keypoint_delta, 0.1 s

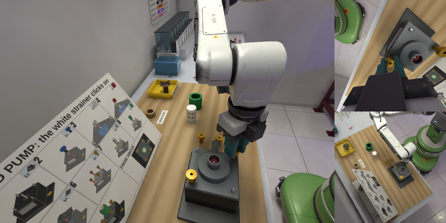R 138 357 268, 0 100 0, -90 0 -44, 23. Base. Camera 494, -6 63 77, 100 10 0

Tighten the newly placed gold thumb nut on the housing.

R500500500514501506484501494 B500500500
